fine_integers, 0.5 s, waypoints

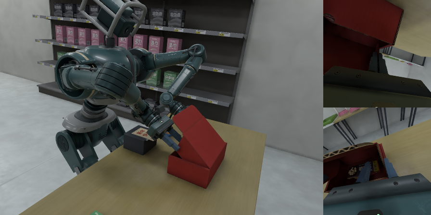R 454 -105 123, 88 -2 -47, -7 -99 -8, 39. L 471 95 116, 88 1 -47, -6 99 -10, 2. Base. Camera 710 -808 534, -41 84 -34, 88 47 9
45358,-10527,12349,-26574,1543,-16019,3927,47091,9499,11607,-1195,20584,-637,218,0,0,0

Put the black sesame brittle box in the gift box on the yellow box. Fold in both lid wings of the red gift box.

43008,-11524,13899,-26395,2391,-11563,3955,47117,9520,11586,-1214,20501,-599,38,0,4,0
